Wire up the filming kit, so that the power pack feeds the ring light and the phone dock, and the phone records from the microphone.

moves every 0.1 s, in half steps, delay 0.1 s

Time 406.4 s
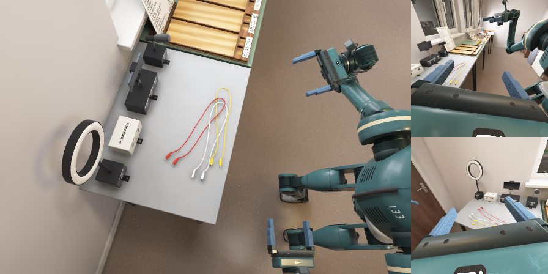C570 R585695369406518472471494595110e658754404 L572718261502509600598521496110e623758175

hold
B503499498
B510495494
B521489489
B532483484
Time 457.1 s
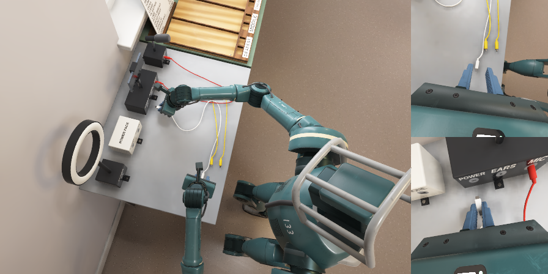C570 R461786382452587512524500597012e562747380 L510774304516586548595500469030e504748205

R472500507
R478498505
hold
R497500500
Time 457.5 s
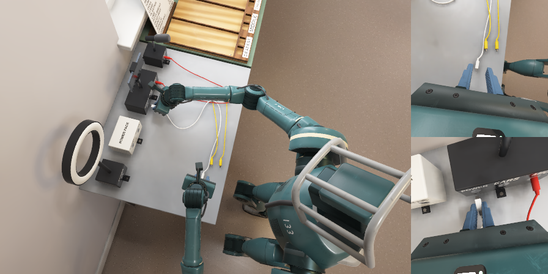C570 R456787383451587512524500597012e558746377 L510774304516586548595500469030e504748205

hold
hold
hold
R494500502
R491500505
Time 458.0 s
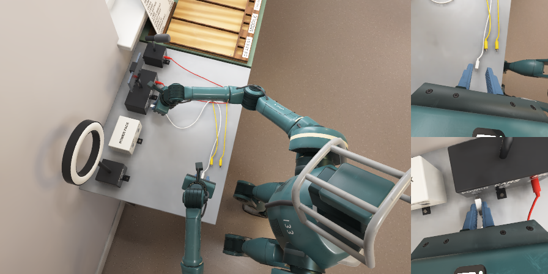C570 R456787383451587512524500597012e558746377 L510774304516586548595500469030e504748205

R488500505
R488500505
R486500502501498502500
R481498503
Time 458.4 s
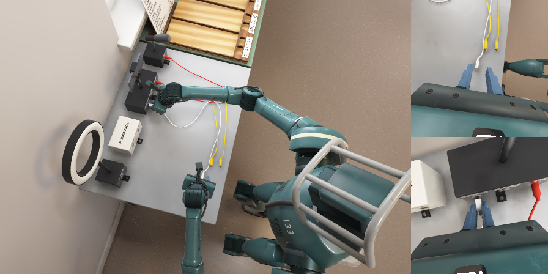C570 R454787384452587512524500597012e555745376 L510774304516586548595500469030e504748205

R474498506502500506500
R468498509502500509500
R468498509 L496502501499500498500
R468498509
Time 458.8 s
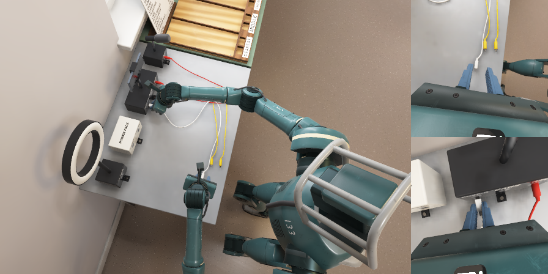C570 R454787384453587512524500597012e554745375 L511774304516586548595500468030e504748205

hold
hold
R481496503
R494496499502500509500
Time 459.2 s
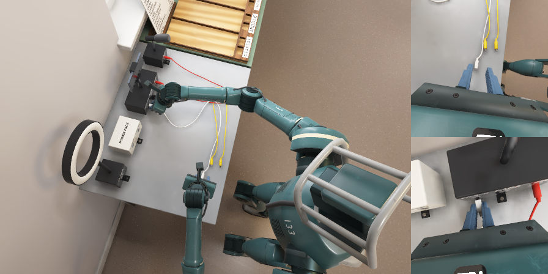C570 R454787384453587512524500597012e555745375 L510774304516586548595500469030e504748205

R506496495501500504500
R515496493
R515500493499500498500
R507502499499500498500
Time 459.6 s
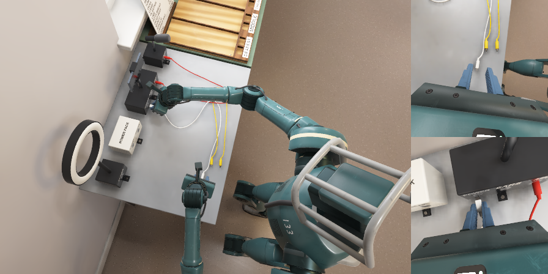C570 R456787383451586512524500597012e558746377 L510774304516586548595500469030e504748205

hold
hold
hold
R496500501
R493502504
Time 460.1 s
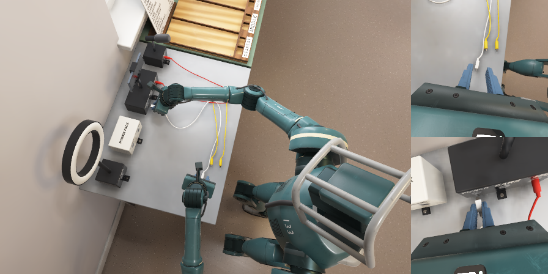C570 R456787383451587512524500597012e558746377 L510774304516586548595500469030e504748205

R490502503
R490500503
R488498502
R491498502
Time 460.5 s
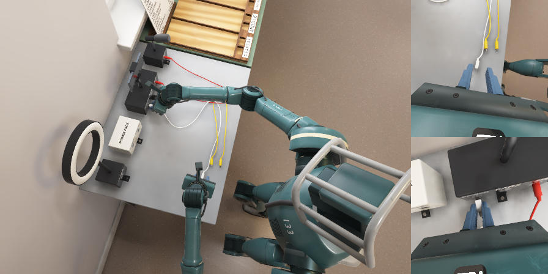C570 R454787383452587512524500597012e555745376 L510774304516586548595500469030e504748205

R494500502
R494500502
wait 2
R491500502
R488500502501500504500
